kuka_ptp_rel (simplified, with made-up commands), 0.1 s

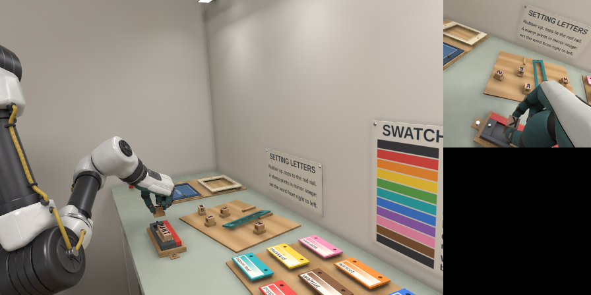R joints -18 19 131 -11 -80 78, 358 -338 91, 33 19 -93, 50 -86 0, 7, tips 15 31 124, 15 62 126, 6 44 67, -10 41 60, -21 40 54. Torso joints 423. Base. Camera -500 -644 409, 97 14 -18, 12 -99 -7

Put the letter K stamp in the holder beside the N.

PTP_REL {A1 -0.29, A2 -0.45, A3 -1.06, A4 -0.41, A5 1.35, A6 0.06}
GRIP(0.0)
